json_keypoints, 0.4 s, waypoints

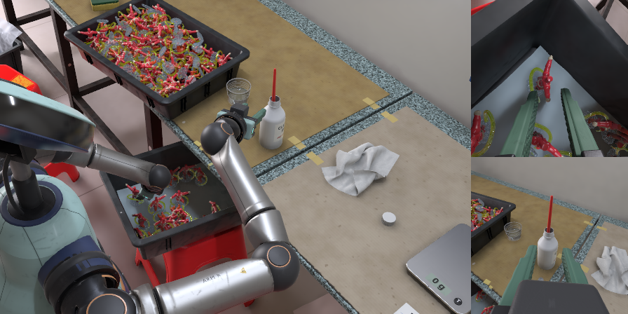R 590 82 958, 79 47 -40, 51 -86 -1, 34. L 439 399 479, 4 58 -81, 76 51 40, 30. Camera -101 -715 1868, 44 55 -71, 80 -60 3
{"right": {"points": [494.9, 25.2, 1005.1, 576.0, 104.7, 957.9, 603.2, 58.3, 957.2]}, "left": {"points": [434.1, 329.7, 576.4, 458.6, 411.8, 488.7, 420.1, 386.3, 468.6]}}

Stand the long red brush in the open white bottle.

{"left": {"points": [418.4, 300.9, 702.2, 442.7, 383.0, 614.5, 404.2, 357.5, 594.4]}}
